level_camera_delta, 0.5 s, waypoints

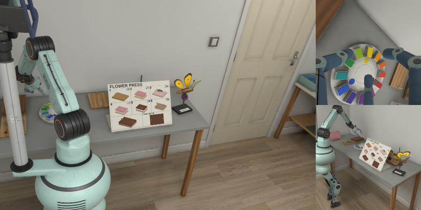R -646 939 1518, 2 77 64, 88 -32 36, 60, tips 0 -38 146, 33 18 146, -33 19 146. Base. Camera 1113, 7 54 84, 99 -12 0

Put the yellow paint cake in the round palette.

done
